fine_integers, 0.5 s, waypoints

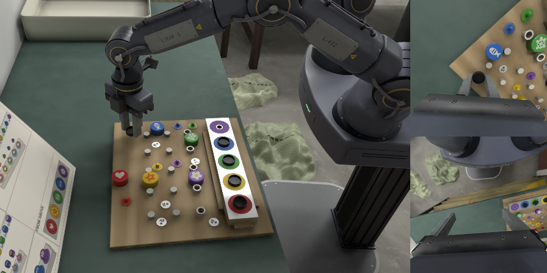R 312 -85 305, 0 0 -100, 0 100 0, 110. L 638 178 45, 0 0 -100, -81 58 0, 29. Base. Camera 491 890 679, -4 -74 -67, -100 -2 7
31216,-8499,30546,-13,-31393,6,11000,63796,17844,4470,-14344,27943,38,2910,0,0,0

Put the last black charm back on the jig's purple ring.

31162,-8500,30568,-13,-31392,20,11000,48808,14997,6380,-10485,29601,-52,2535,-17,-3,-1
